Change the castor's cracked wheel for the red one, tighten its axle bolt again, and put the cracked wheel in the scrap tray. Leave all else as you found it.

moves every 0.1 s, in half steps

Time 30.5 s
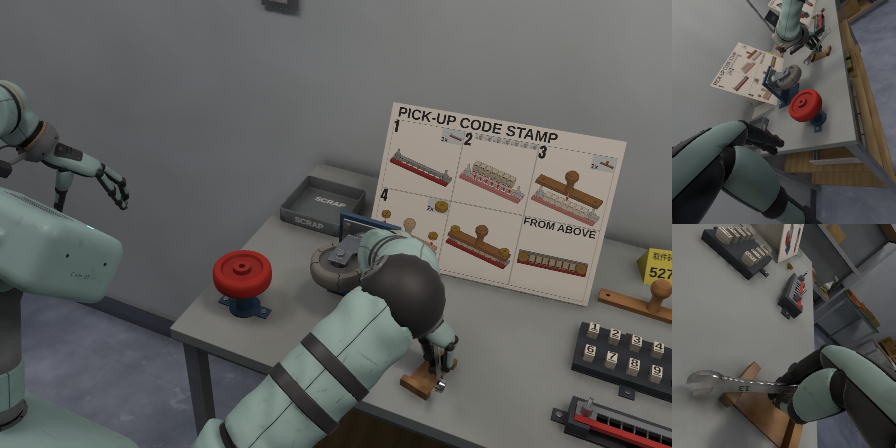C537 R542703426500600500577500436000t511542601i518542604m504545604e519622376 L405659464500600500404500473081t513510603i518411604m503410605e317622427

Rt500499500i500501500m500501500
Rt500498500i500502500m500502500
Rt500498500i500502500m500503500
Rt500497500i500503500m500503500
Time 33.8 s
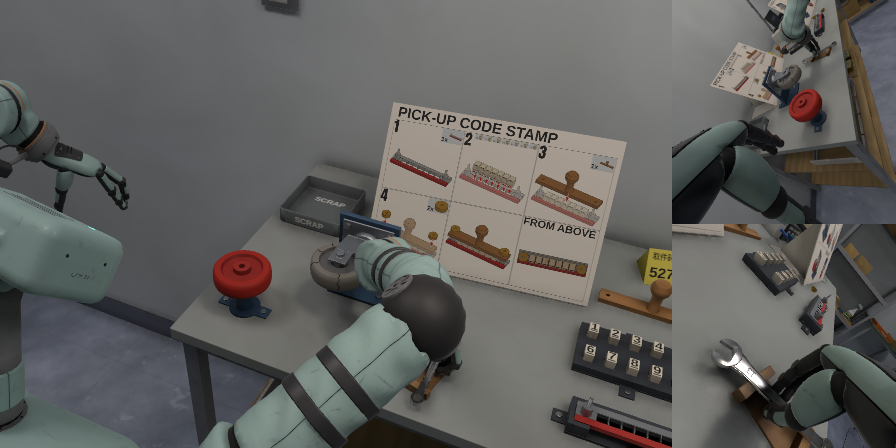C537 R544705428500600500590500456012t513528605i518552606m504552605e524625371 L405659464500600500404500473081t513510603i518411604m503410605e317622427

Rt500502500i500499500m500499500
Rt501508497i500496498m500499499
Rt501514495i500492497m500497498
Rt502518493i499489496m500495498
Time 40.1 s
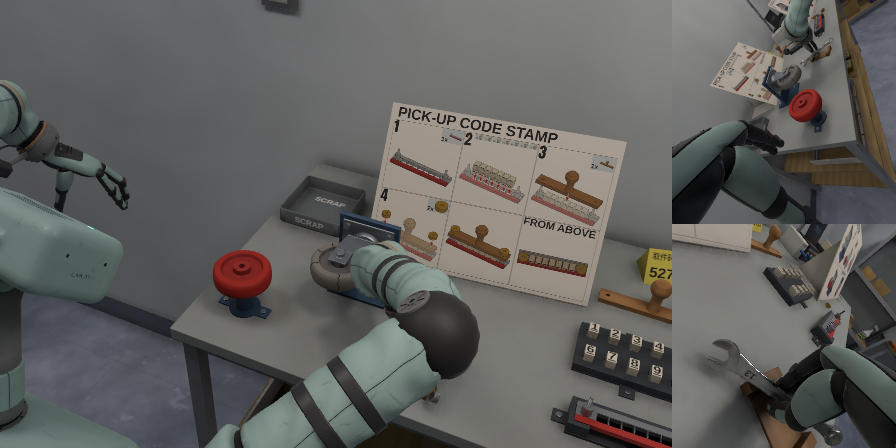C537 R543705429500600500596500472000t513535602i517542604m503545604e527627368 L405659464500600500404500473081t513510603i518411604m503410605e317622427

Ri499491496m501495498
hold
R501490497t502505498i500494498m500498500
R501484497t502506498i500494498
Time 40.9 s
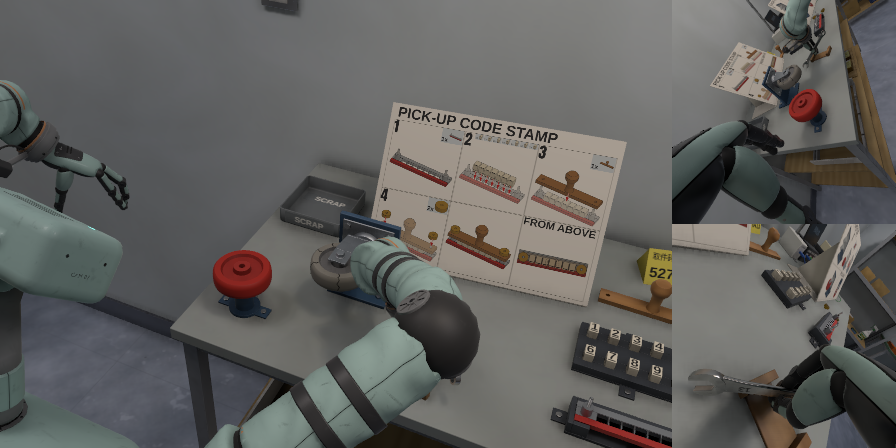C537 R543703429500600500596500472000t511538601i516539603m503543604e527627367 L405659464500600500404500473081t513510603i518411604m503410605e317622427

hold
R499498498t503507497i500493497
R499500498
hold
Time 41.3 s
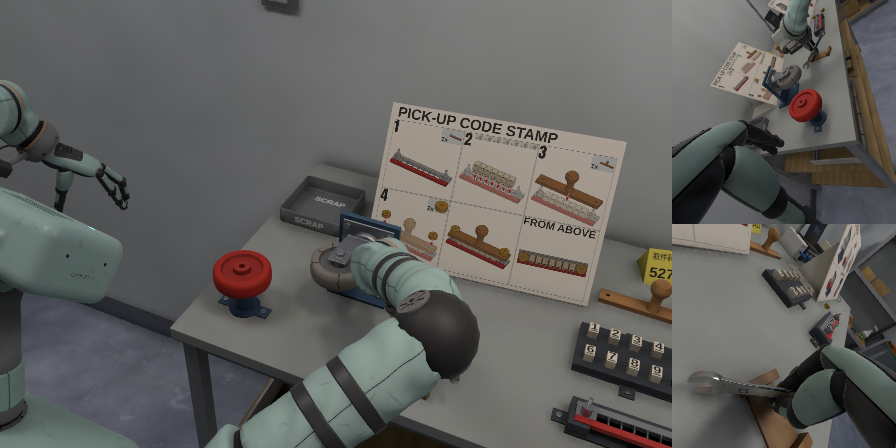C537 R543704429500600500596500472000t510538601i516538603m503543604e527627368 L405659464500600500404500473081t513510603i518411604m503410605e317622427

hold
Ri501494498
hold
Rt504506498i500496498
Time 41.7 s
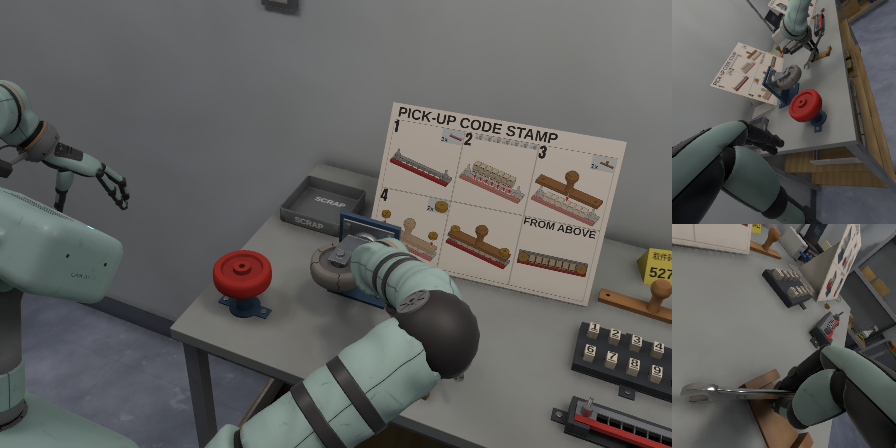C537 R543703429500600500596500472000t510538601i517538604m503543604e527627368 L405659464500600500404500473081t513510603i518411604m503410605e317622427

Rt501502500i499498499m500499500
Rt499499500i499501500m500501500
Rt500499500i499502500m500501500
Rt500498500i500502500m500502500
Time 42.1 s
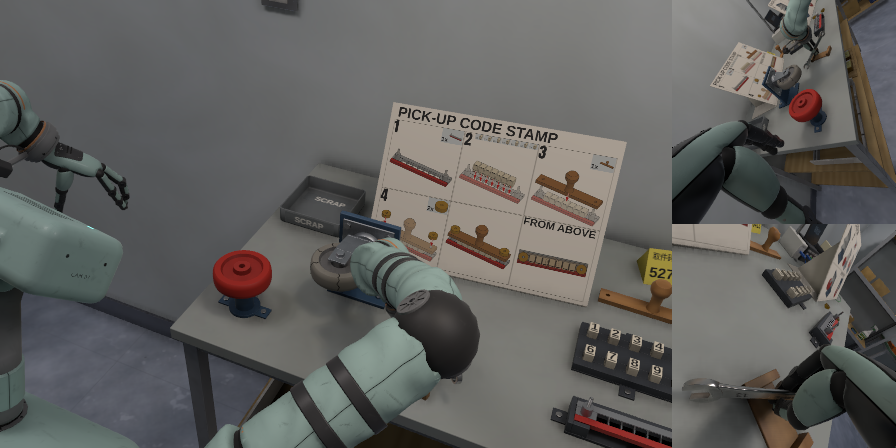C537 R543703429500600500596500472000t509537601i516539604m503545605e527627368 L405659464500600500404500473081t513510603i518411604m503410605e317622427

Rt501497500i500504500m500503500
Rt502488502i500513501m500510500
Rt503486502i500516501m500512500
Rt503487502i501514501
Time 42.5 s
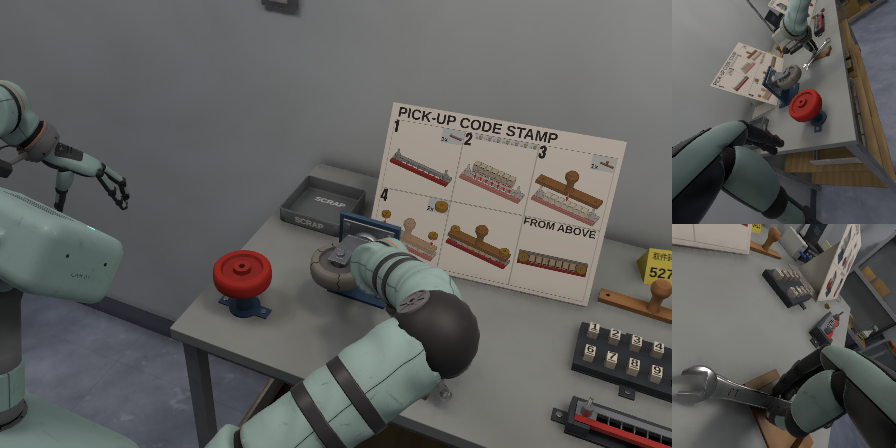C537 R543703429500600500596500472017t511525603i516553604m503555605e527627368 L405659464500600500404500473081t513510603i518411604m503410605e317622427

Rt502493501
Rt501498501i501503501
hold
hold
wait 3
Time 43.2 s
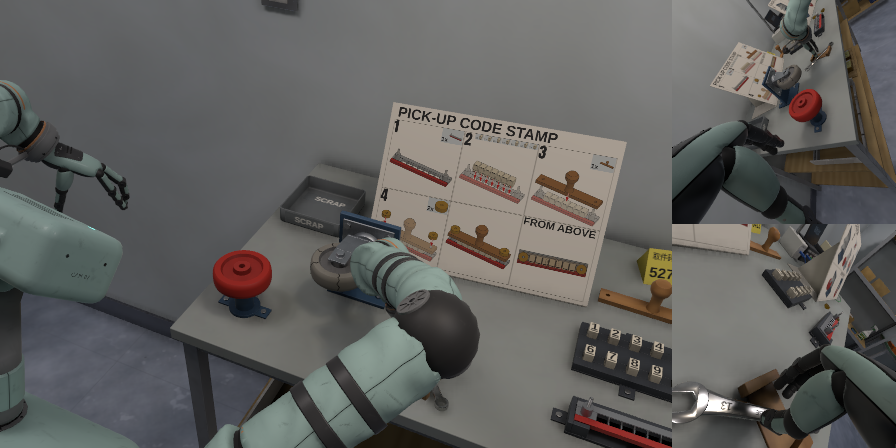C537 R543703429500600500596500472024t512521604i517558606m503558605e527627368 L405659464500600500404500473081t513510603i518411604m503410605e317622427

R498484497
R495472496500494500500
R493476497500474500500
R493484497502456499500
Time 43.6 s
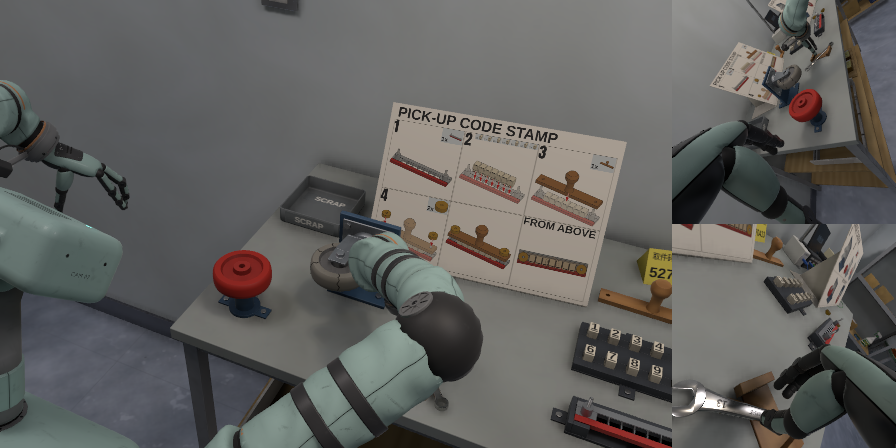C537 R543700429500600500598500480024t512521604i517558606m503558605e528626364 L405659464500600500404500473081t513510603i518411604m503410605e317622427

R492488498502450499500
R490490500500450500500
R492492498500460500500
R493494497500474500500
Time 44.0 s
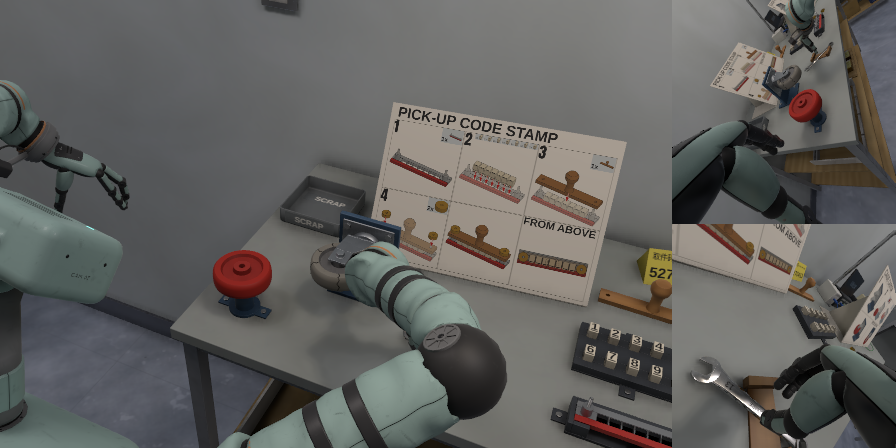C537 R541698429501600500599499516024t512521604i517558606m503558605e532628355 L405658464500600500404500473081t513510603i518411604m503410605e317622427

R496496498500486500500
hold
hold
hold
Rt500496501i500505501m501497499
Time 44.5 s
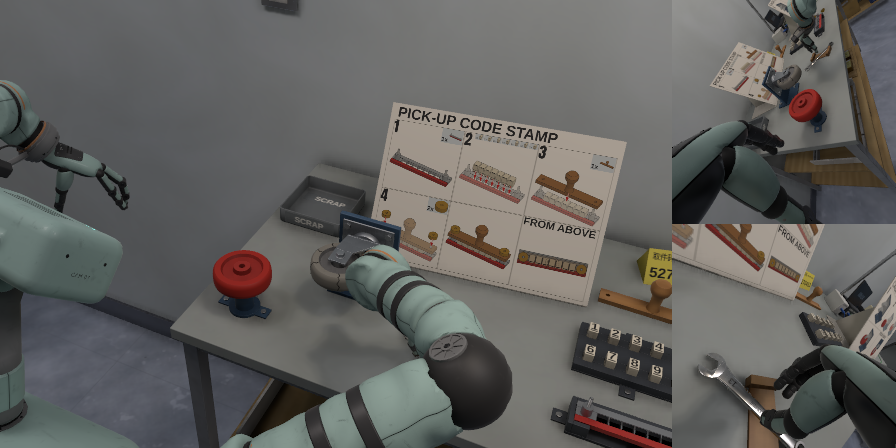C537 R540698429501600500598499522024t512521605i517558606m503558605e533629354 L405659464500600500404500473081t513510603i518411604m503410605e317622427

Rt500487502i499515502m501487489
Rt501477501i497524500m501479473
Rt501474498i496524497m501484468
Rt501481496i497516496m501493475
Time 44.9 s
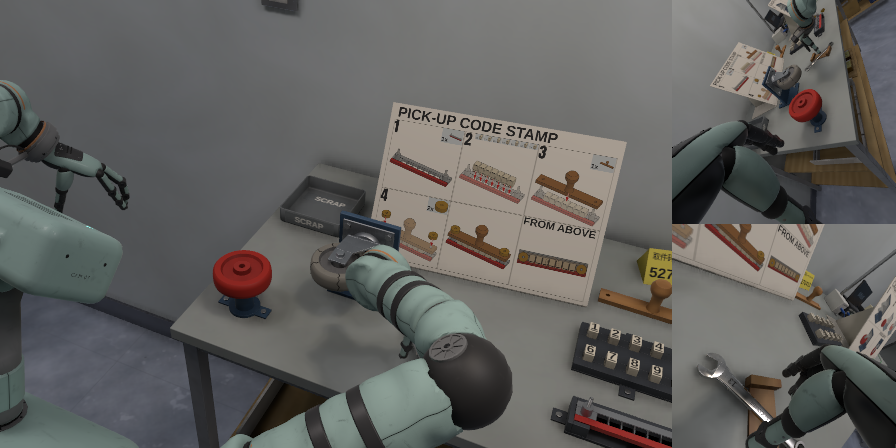C537 R540698429501600500598499522052t513496605i514584605m504537574e533629354 L405658464500600500404500473081t513510603i518411604m503410605e317622427

Rt500490497m501499484
hold
Rm500500496
hold
Rm500500499
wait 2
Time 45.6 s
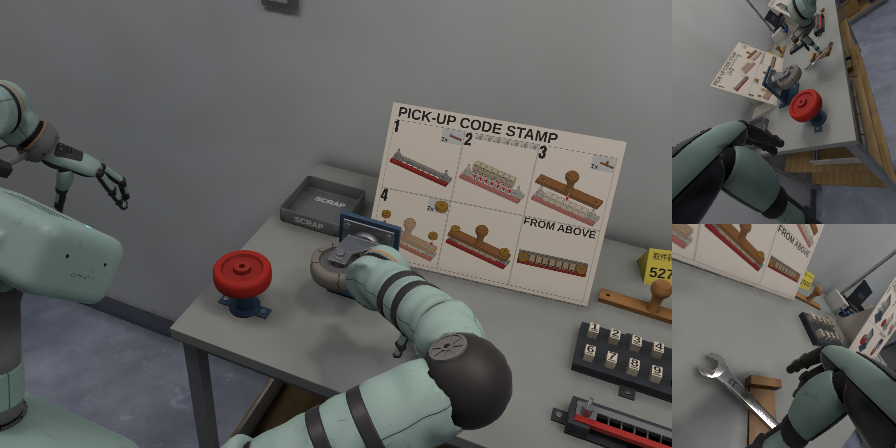C537 R540698429501600500598499522061t513490603i513589604m505537562e533629354 L405659464500600500404500473081t513510603i518411604m503410605e317622427

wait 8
R499500498t500507501i499492501
R499504498t500511498i499486494
R499506498t500515492i500483488
R499506498t500513487i500488488
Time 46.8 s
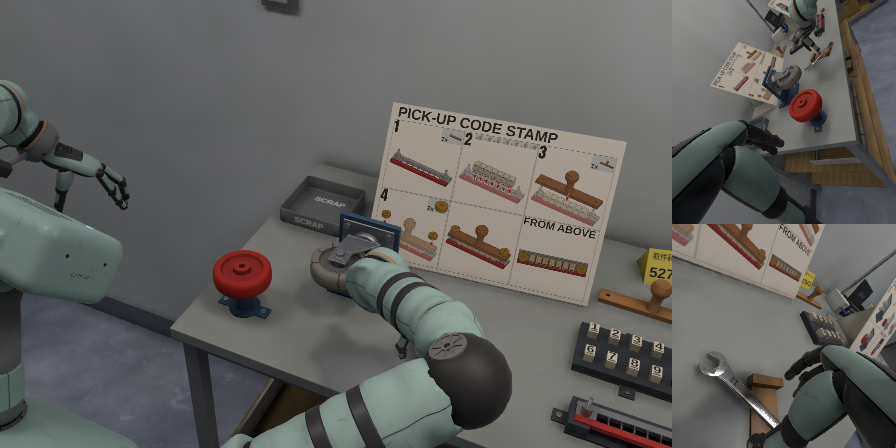C537 R540699429501600500598499522041t513501601i513573598m505537562e533629354 L405659464500600500404500473081t513510603i518411604m503410605e317622427

R499506498t500511489i501490493
R499506498t500511494i501490498
R499506498t500510498i501490500
R499506498t501512500i500495500
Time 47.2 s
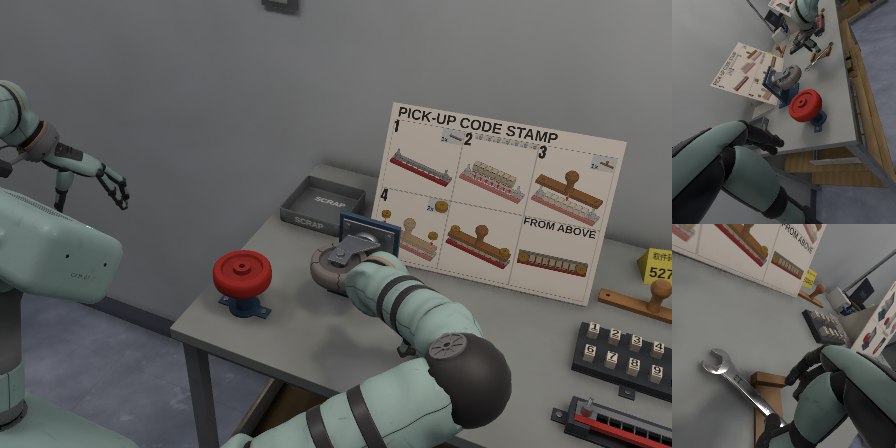C537 R540701429500600500598500522021t513515591i514561592m505537562e533630355 L405658464500600500404500473081t513510603i518411604m503410605e317622427

R499506498i501495500
R499504498t500500499i500497499
Rt500502498i502490496m500500498
R499498498t500498500i500498500m500499500
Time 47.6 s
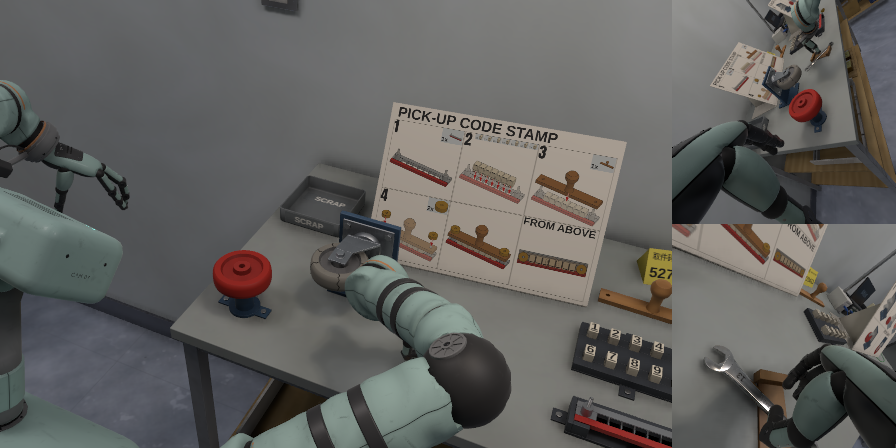C537 R540703429501600500598499522011t514522590i515554591m505537562e533630355 L405659464500600500404500473081t513510603i518411604m503410605e317622427

Rt501502500m500500501
Rt501503499i500498500m500500501
R499498498t501501500i500501500
R501508497t500501500
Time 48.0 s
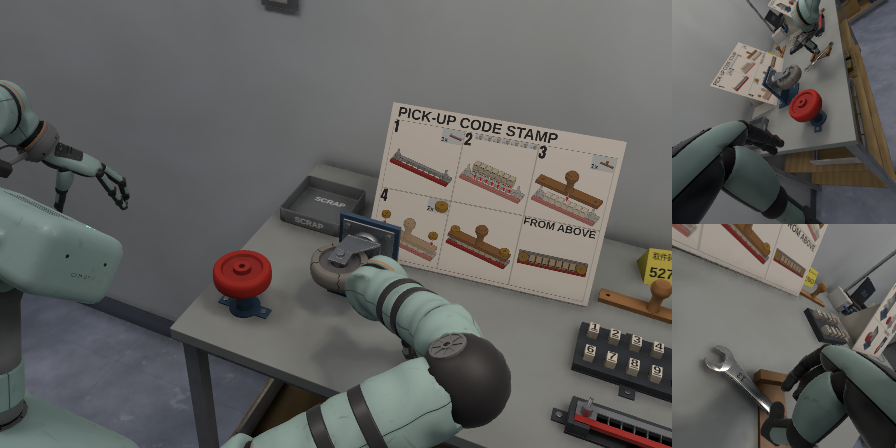C537 R540703429501600500598499522008t515524590i515552591m505536562e533630356 L405658464500600500404500473081t513510603i518411604m503410605e317622427

R502518496
R502518496501502502500
R501514497
R499512498500500500500
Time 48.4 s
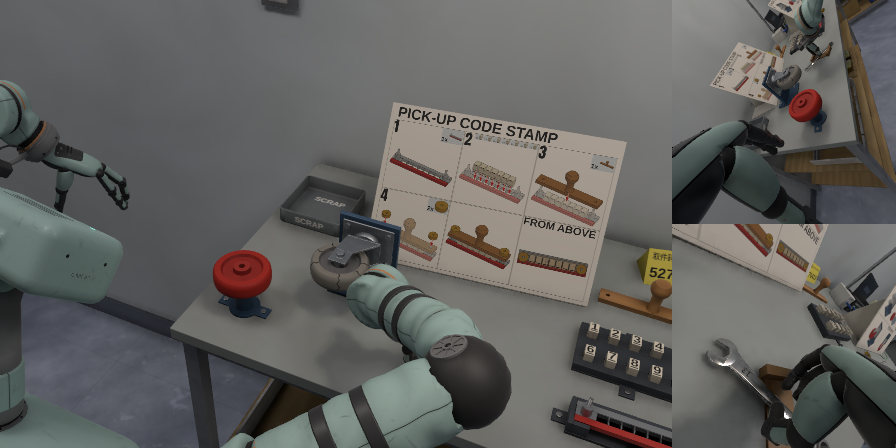C537 R541707429500600500598500521008t515524590i515554591m505536562e534632356 L405659464500600500404500473081t513510603i518411604m503410605e317622427

R499510498
R499508498i500500501
hold
hold
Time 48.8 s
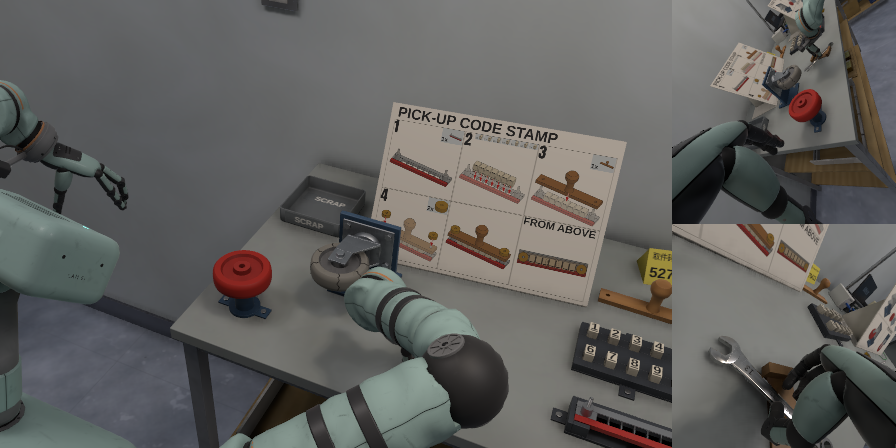C537 R541708429501600501598499521009t515524590i515555591m505536562e534632357 L405658464500600500404500473081t513510603i518411604m503410605e317622427

hold
R501504497i500499501
R501502497
Ri500499501
R501500497
hold
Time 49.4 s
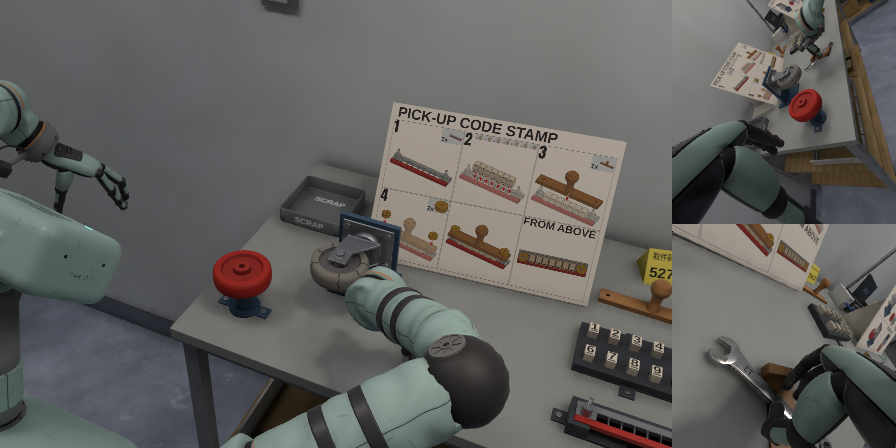C537 R541708429501600500598499521008t515524590i514554592m505536562e534632357 L405659464500600500404500473081t513510603i518411604m503410605e317622427

R499500498
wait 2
R499496496499504503500
R497492492499512503500
R499492488498526501500
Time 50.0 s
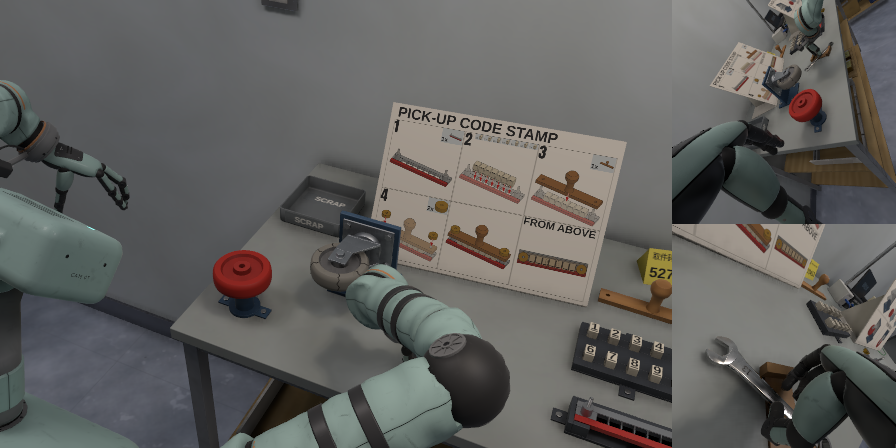C537 R541707428499600500599501517008t514524590i515554592m505536562e533632357 L405659464500600500404500473081t513510603i518411604m503410605e317622427

R502494484500538500500i500500499
R501498487500534500500
R500504490498522501500
R501510494500510500500
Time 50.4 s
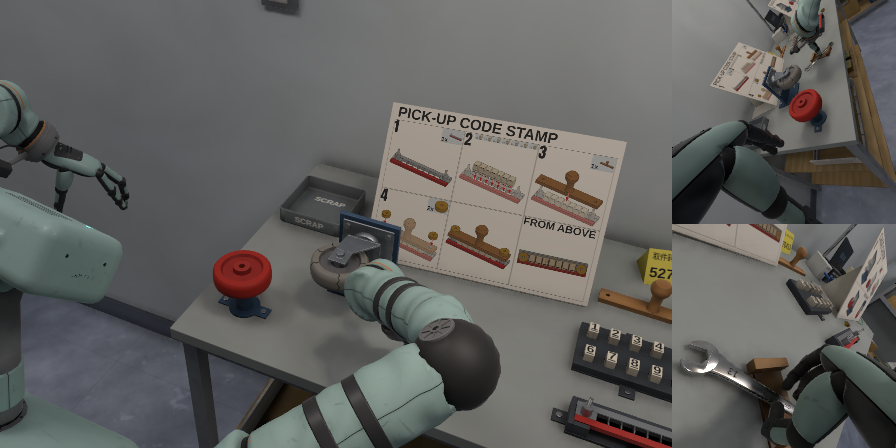C537 R541708426499600500600501494008t514524590i515554591m505536562e531630361 L405658464500600500404500473081t513510603i518411604m503410605e317622427

R499512496500504500500
hold
hold
R499498498
hold
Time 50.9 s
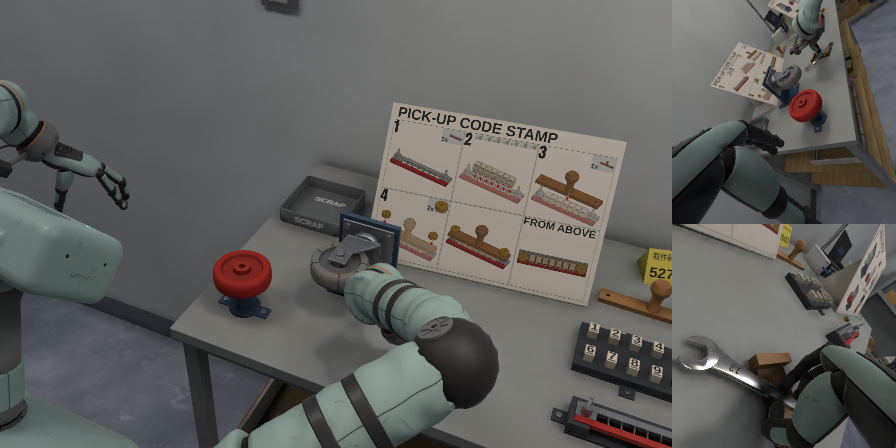C537 R541710426499600500600501492008t514524590i515554591m505536562e531631362 L405658464500600500404500473081t513510603i518411604m503410605e317622427

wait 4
R501500497
Ri500501501
R499500498
hold
hold
hold
Rt500504501i500496501
Rt500504500
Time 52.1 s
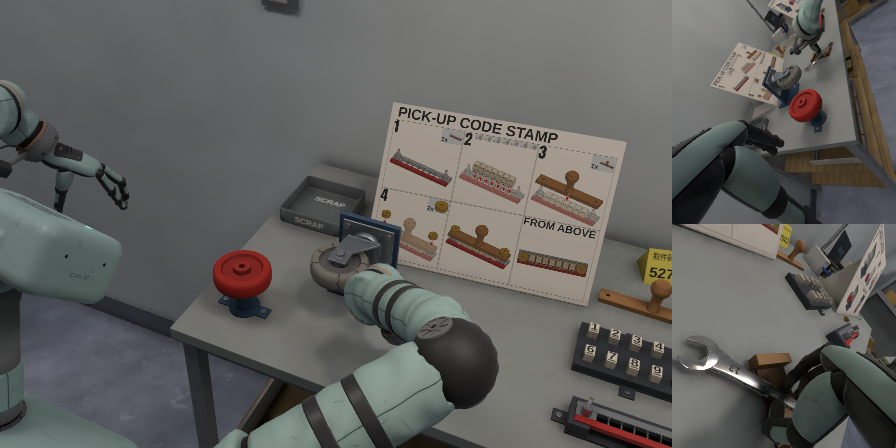C537 R541710426499600500600501492006t514526591i515553591m505536562e531631362 L405658464500600500404500473081t513510603i518411604m503410605e317622427

Rt500504500i500495500
R499500498t500501500
Rt500500499i500498499
Rt501502498i501496498m500500498
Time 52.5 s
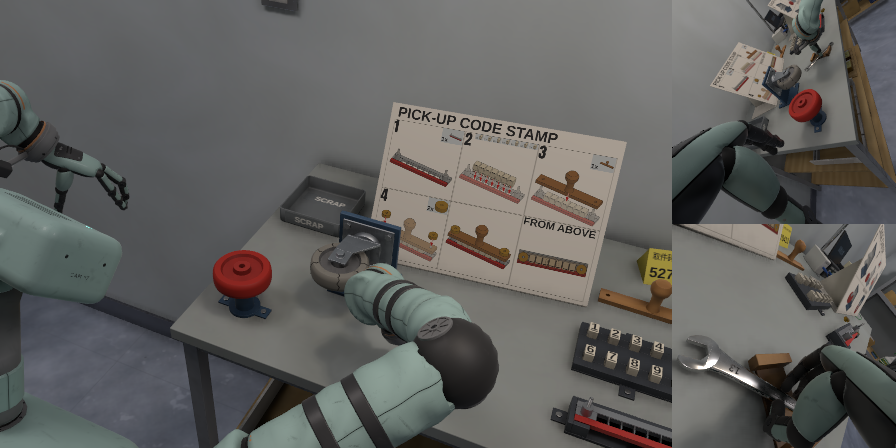C537 R541710426499600500600501492004t514527590i515551591m505536562e531631362 L405659464500600500404500473081t513510603i518411604m503410605e317622427

Rm500500497
R499498498t501504498i501496499
Rm500500497
Rt500504499
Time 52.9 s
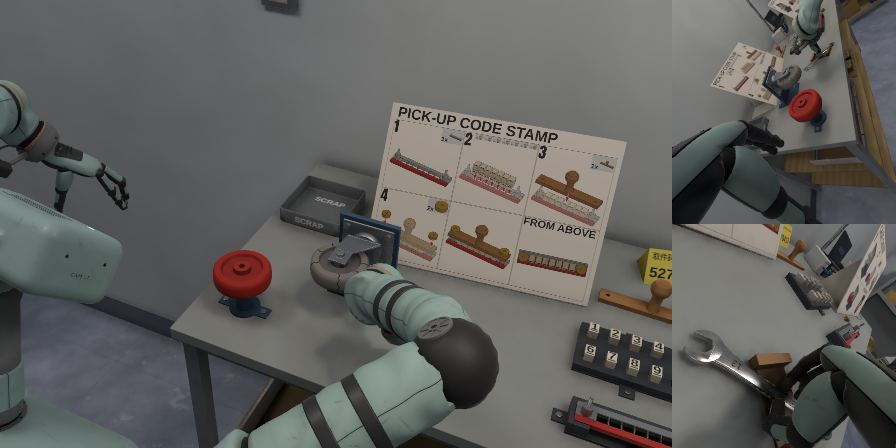C537 R541710426499600500600501492004t515527590i516550591m505536558e531631362 L405658464500600500404500473081t513510603i518411604m503410605e317622427

R499500498i500496499m500500497
hold
hold
Rm500500497
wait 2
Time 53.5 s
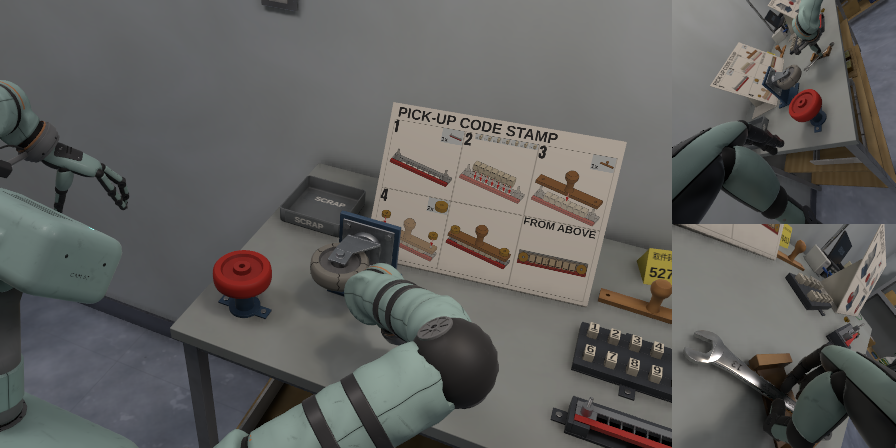C537 R541710426499600500600501492003t515527590i515550591m505536554e531631362 L405658464500600500404500473081t513510603i518411604m503410605e317622427

R499496498
R499492498m500501499
R499486498t501505499i501495498
R499482496
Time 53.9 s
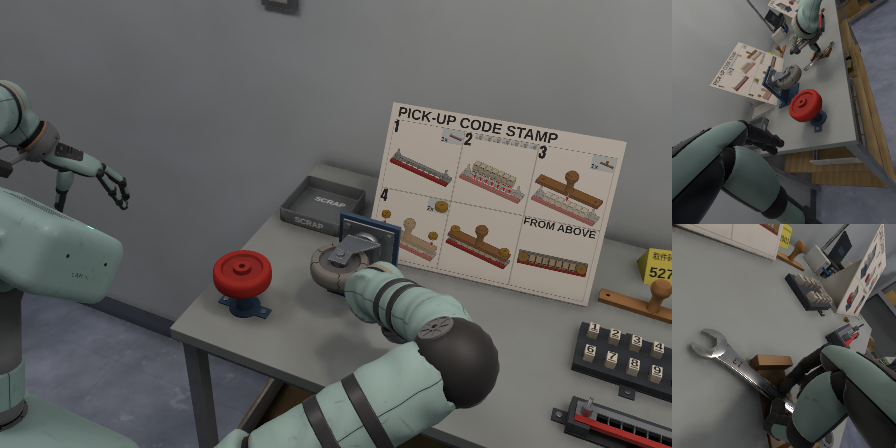C537 R541709426499600500600501492003t515528590i515549592m505537553e531631361 L405659464500600500404500473081t513510603i518411604m503410605e317622427

R499482496
R499482498
hold
R499494498
